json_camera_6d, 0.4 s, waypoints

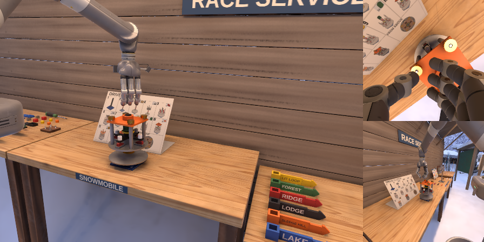R -237 -96 1087, -4 96 26, 39 26 -88, 14, tips 0 -20 176, 30 18 178, 0 18 178, -30 18 178. Base. Camera 496, 5 -96 -27
{"arm": {"position": [-0.237, -0.096, 1.087], "rotation": [0.919, -0.064, 0.389, 0.392, 0.260, -0.883], "gripper": 0.014, "thumb": [0.000, -0.020, 0.176], "index": [0.030, 0.018, 0.178], "middle": [0.000, 0.018, 0.178], "ring": [-0.030, 0.018, 0.178]}, "base": [0.000, 0.000, 0.000]}

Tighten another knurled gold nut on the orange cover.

{"arm": {"position": [-0.223, -0.100, 1.079], "rotation": [0.298, -0.241, 0.924, 0.954, 0.119, -0.276], "gripper": 0.014, "thumb": [0.000, -0.020, 0.176], "index": [0.030, 0.018, 0.178], "middle": [0.000, 0.018, 0.178], "ring": [-0.030, 0.018, 0.178]}, "base": [0.000, 0.000, 0.000]}
